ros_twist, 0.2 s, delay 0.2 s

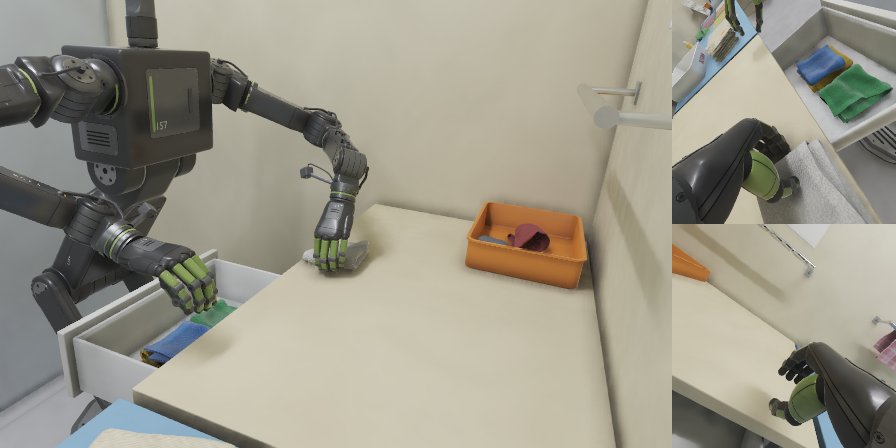R 396 -317 892, 50 7 -86, 87 0 50, 36, tips 15 21 124, 21 72 126, 4 72 125, -12 72 121, -28 75 109. L 464 61 840, -1 18 -98, -4 98 18, 40, tips 15 -19 124, 21 -74 126, 4 -74 126, -13 -75 122, -28 -77 109. Base. Camera 859 -877 1293, -35 87 -34, 92 39 5

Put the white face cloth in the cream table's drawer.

right_twist: {linear: {x: 0.000, y: 0.000, z: 0.000}, angular: {x: 0.00, y: 0.00, z: 0.00}}
right_gripper: {position: 0.036}
right_thumb: {thumb_x: 0.000, thumb_y: 0.000, thumb_z: 0.000}
right_index: {index_x: 0.000, index_y: 0.000, index_z: 0.000}
right_middle: {middle_x: 0.000, middle_y: 0.000, middle_z: 0.000}
right_ring: {ring_x: 0.000, ring_y: 0.000, ring_z: 0.000}
right_little: {little_x: 0.000, little_y: 0.000, little_z: 0.000}
left_twist: {linear: {x: 0.000, y: 0.023, z: 0.001}, angular: {x: 0.20, y: 0.00, z: 0.00}}
left_gripper: {position: 0.027}
left_thumb: {thumb_x: 0.000, thumb_y: -0.008, thumb_z: 0.000}
left_index: {index_x: 0.000, index_y: 0.015, index_z: 0.000}
left_middle: {middle_x: 0.000, middle_y: 0.015, middle_z: 0.000}
left_ring: {ring_x: 0.000, ring_y: 0.015, ring_z: 0.000}
left_little: {little_x: 0.000, little_y: 0.013, little_z: 0.000}
cmd_vel: {linear: {x: 0.000, y: 0.000}, angular: {z: 0.00}}
